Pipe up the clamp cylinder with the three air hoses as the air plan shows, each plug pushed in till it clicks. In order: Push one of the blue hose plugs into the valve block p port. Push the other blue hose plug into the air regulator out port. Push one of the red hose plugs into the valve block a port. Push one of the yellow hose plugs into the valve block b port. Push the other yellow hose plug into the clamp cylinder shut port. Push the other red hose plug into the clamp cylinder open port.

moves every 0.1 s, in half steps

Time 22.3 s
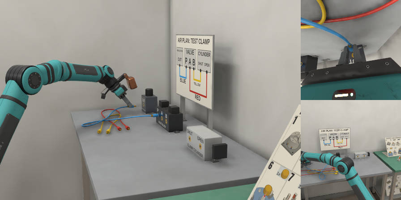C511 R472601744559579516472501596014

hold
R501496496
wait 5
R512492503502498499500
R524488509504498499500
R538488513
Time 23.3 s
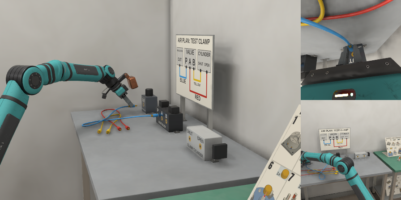C511 R474601744559579517471500596014

R540492512
R535494508
R528494504
R522496502
R520498504
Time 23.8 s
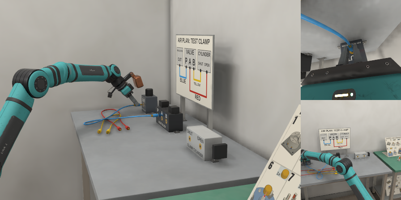C511 R481600747559579518471499596014

R520496504
R522494504
R522496504
R524496505
R518496503
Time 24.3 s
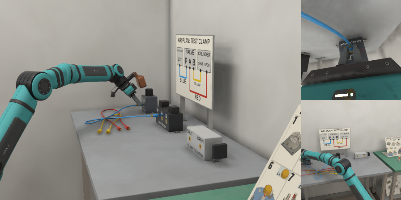C511 R484600748558580517472500596014

R518496503
hold
hold
R501496498
R495496496
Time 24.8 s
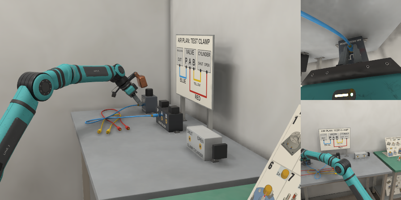C511 R486600748558580518472499596014

R493496496
hold
hold
R495494496500500500518
hold
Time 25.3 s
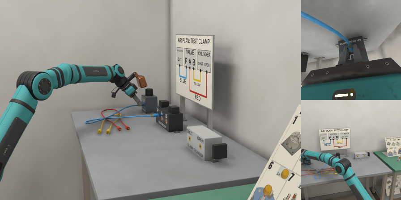C511 R485600748559579519471499596026

hold
R499496498
hold
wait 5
R497496497
hold
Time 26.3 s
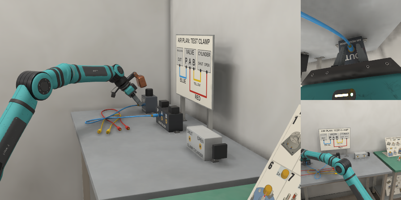C511 R485600748559579518471499596032

hold
hold
hold
R489484495
R476468489500502500500
R460446467500512500500
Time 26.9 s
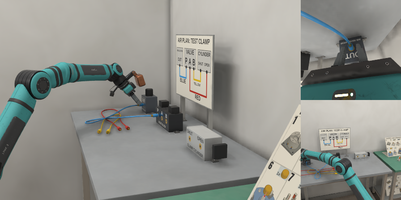C511 R483598748559579518471499596032

R451436441500524500500
R456442400499544502500
R466458366500564502500
R479478342499580504500
R486492333498588504500
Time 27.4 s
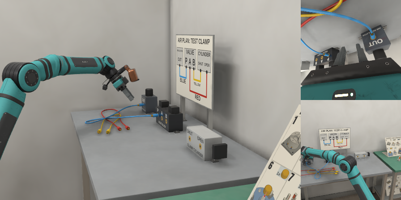C511 R474588723560580494512498599032

R489500330498590504500
R489502331499590504500
R486502332499590504500
R486502333500590504500
R487510343501586504500
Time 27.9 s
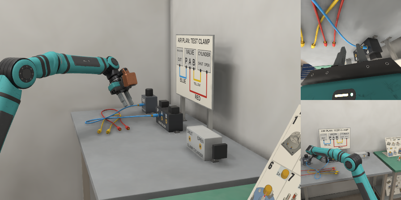C511 R472589687542582460571499571032

R487516357501580504500
R487526382500566503500
R488532404501554503500
R491530433499538502500
R495524454499526502500
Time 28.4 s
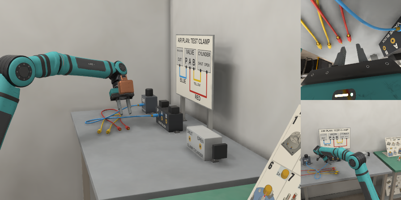C511 R469595666520583448594499535032

R497514475
R498504487499506502500
hold
hold
hold
hold
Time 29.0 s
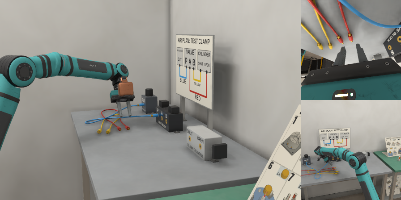C511 R469597664517583446595500531032

hold
R502512494
R505526491
R506542487
R507546485
R505544485
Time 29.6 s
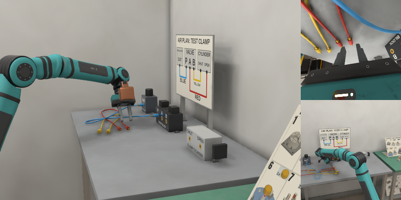C511 R470603662517583446595500531032

R504538487
R504528489503498499500
R502520492
R500510494
R499504496500500500500
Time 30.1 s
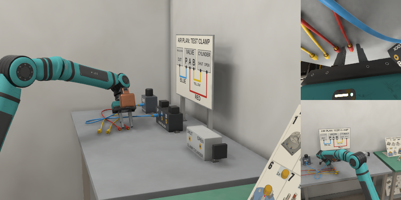C511 R471610660518583447595500532032

hold
R499496497500500500468
hold
hold
hold
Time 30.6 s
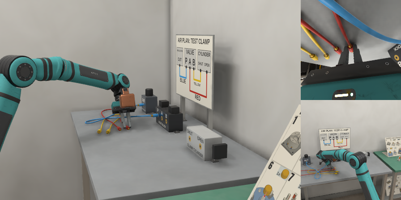C511 R471610660518583447595500531015

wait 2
R503480497
R507460498
R514430496500490500500
R523412495500478500500
R532416494500452500500
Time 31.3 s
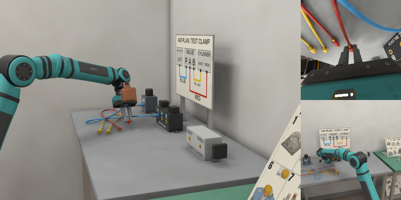C511 R473601660520583448593500536015

R539434494502430501500
R539462496502414501500
R540480496503410499500
R537494499503408500500
R535498500503408500500
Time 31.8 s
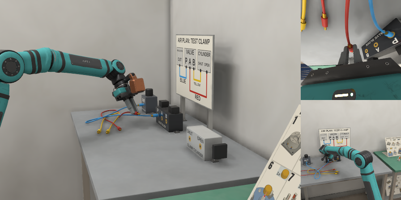C511 R482592660545584468557501582015

R531500503503408500500
R530500502502408499500
R531504504504412499500
R531510504504420499500
R534524506504436500500
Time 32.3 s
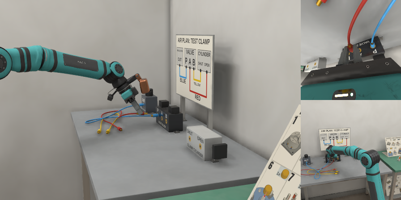C511 R488593661554584499500501600015

R536536506502452500500
R531540507500472500500
R523532505500486500500
R512518503
hold
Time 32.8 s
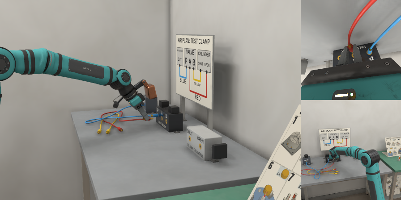C511 R495600662552584515473500596015

hold
hold
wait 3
R514498502501498498500
R527498508501496496500
R538498511
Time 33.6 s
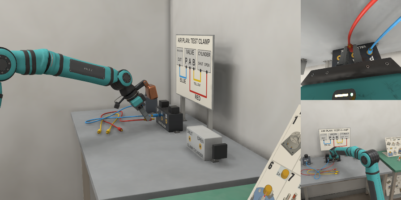C511 R497601663553584515472500596015

R540498512
R535496508
R528496504
R522496504
R520496504
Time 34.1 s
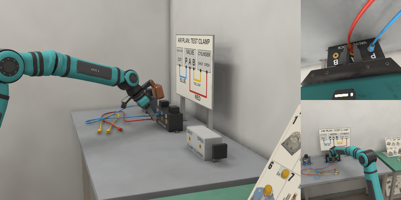C511 R504601665553583516471500596015

R519496506
R522496504
R524498505
R524498505
R519498506
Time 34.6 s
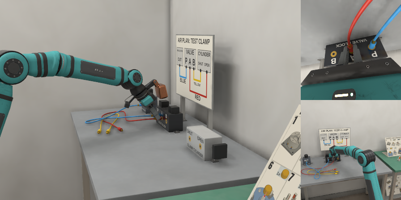C511 R508601666552584516471500596015

R519498506
hold
hold
R502498501
R496498499
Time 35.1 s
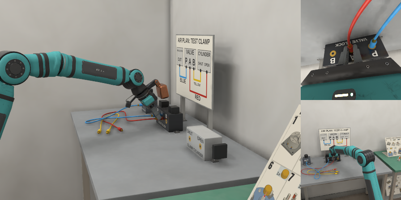C511 R509601667552584515471500596015

R494498498
hold
hold
R497498497500500500517
hold
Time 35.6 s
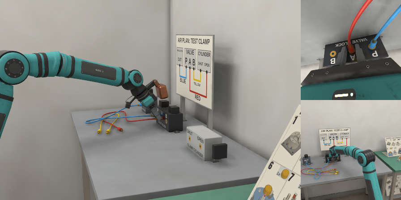C511 R509601666553583516471500596027

R497496497
hold
hold
hold
R489484497
R475468493500502500500
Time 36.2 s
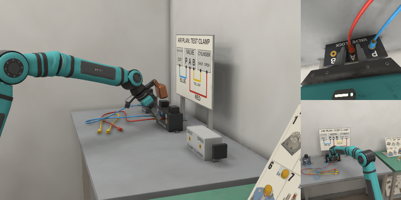C511 R508600666553583516471500596032

R450446485500510500500
R430438477499524502500
R410442472501548502500
R398458469499570504500
R395478472499584504500
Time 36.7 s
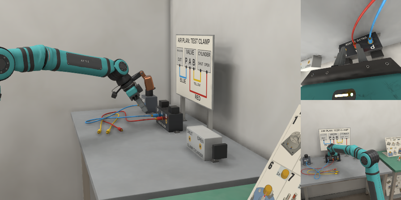C511 R493590662554584504495499600032

R397490474500590504500
R402498473500592504500
R402500474499594504500
R400500477499594504500
R398502479500594504500
